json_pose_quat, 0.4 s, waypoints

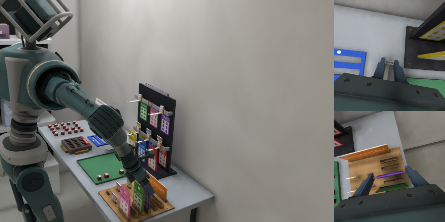R 357 -377 111, 50 0 -87, -1 -100 -1, 88. L 522 196 35, 50 -6 -87, -11 -99 0, 24. Base. Camera -289 -1354 866, 56 76 -34, 82 -57 7
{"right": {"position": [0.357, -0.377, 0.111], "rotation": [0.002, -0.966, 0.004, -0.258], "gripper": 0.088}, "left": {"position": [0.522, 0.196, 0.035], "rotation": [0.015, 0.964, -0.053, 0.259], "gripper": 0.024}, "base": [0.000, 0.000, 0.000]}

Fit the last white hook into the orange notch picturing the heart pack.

{"left": {"position": [0.501, 0.132, 0.182], "rotation": [0.012, 0.964, -0.038, 0.261], "gripper": 0.017}}
